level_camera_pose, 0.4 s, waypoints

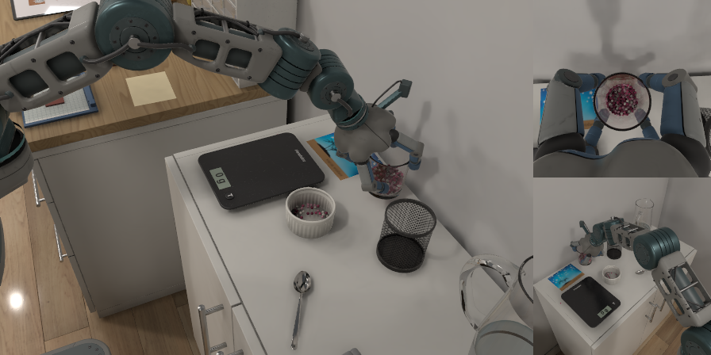R 233 637 732, 54 82 20, -29 40 -87, 77, tips 0 -48 157, 48 0 157, 0 48 157, -48 0 157. Camera 709, 1 68 73, 100 -1 0
R558659433554582520471540413077t500500500i500500500m500500500r500500500

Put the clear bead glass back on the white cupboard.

R558660433554582520471541413064t500511498i482500496m500482495r518500495
